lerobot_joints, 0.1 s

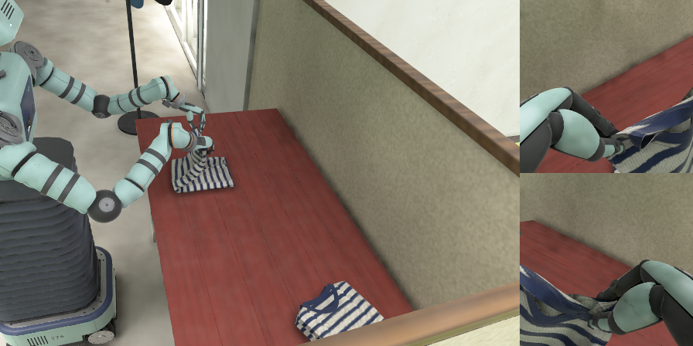R joints 53 31 -30 91 56 -76 74, 622 -76 974, 14 42 -90, 99 0 15, 1, tips 11 28 106, 19 41 105, 4 42 106. L joints 49 13 -12 88 48 -86 61, 625 57 972, 13 -42 -90, -99 1 -15, 0, tips 12 -29 106, 16 -42 105, 4 -41 107. Torso joints 256. Base. Camera 401 -1164 1818, 29 71 -64, 95 -28 11
{"right_j1.pos": 53.0, "right_j2.pos": 30.6, "right_j3.pos": -30.0, "right_j4.pos": 91.1, "right_j5.pos": 56.3, "right_j6.pos": -75.9, "right_j7.pos": 74.1, "right_grip.pos": 2, "right_thumb_x.pos": 11.4, "right_thumb_y.pos": 27.8, "right_thumb_z.pos": 105.8, "right_index_x.pos": 19.2, "right_index_y.pos": 41.5, "right_index_z.pos": 105.3, "right_middle_x.pos": 3.6, "right_middle_y.pos": 42.3, "right_middle_z.pos": 106.3, "left_j1.pos": 48.8, "left_j2.pos": 12.6, "left_j3.pos": -12.5, "left_j4.pos": 88.4, "left_j5.pos": 47.9, "left_j6.pos": -86.2, "left_j7.pos": 61.3, "left_grip.pos": 0, "left_thumb_x.pos": 12.0, "left_thumb_y.pos": -28.8, "left_thumb_z.pos": 105.6, "left_index_x.pos": 16.3, "left_index_y.pos": -41.9, "left_index_z.pos": 105.3, "left_middle_x.pos": 4.2, "left_middle_y.pos": -41.0, "left_middle_z.pos": 106.9, "t1.pos": 256.1, "forward.pos": 0.0, "left.pos": 0.0, "turn_left.pos": 0.0}

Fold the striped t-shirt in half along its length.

{"right_j1.pos": 53.9, "right_j2.pos": 31.4, "right_j3.pos": -30.3, "right_j4.pos": 91.8, "right_j5.pos": 57.1, "right_j6.pos": -76.7, "right_j7.pos": 75.1, "right_grip.pos": 0, "right_thumb_x.pos": 13.9, "right_thumb_y.pos": 45.0, "right_thumb_z.pos": 100.6, "right_index_x.pos": 16.7, "right_index_y.pos": 30.9, "right_index_z.pos": 101.8, "right_middle_x.pos": 3.9, "right_middle_y.pos": 36.6, "right_middle_z.pos": 103.5, "left_j1.pos": 49.4, "left_j2.pos": 12.6, "left_j3.pos": -12.2, "left_j4.pos": 88.9, "left_j5.pos": 48.3, "left_j6.pos": -87.5, "left_j7.pos": 62.0, "left_grip.pos": 0, "left_thumb_x.pos": 13.7, "left_thumb_y.pos": -44.5, "left_thumb_z.pos": 100.7, "left_index_x.pos": 16.3, "left_index_y.pos": -32.6, "left_index_z.pos": 101.7, "left_middle_x.pos": 4.2, "left_middle_y.pos": -34.3, "left_middle_z.pos": 103.3, "t1.pos": 251.7, "forward.pos": -0.1, "left.pos": 0.0, "turn_left.pos": 0.0}
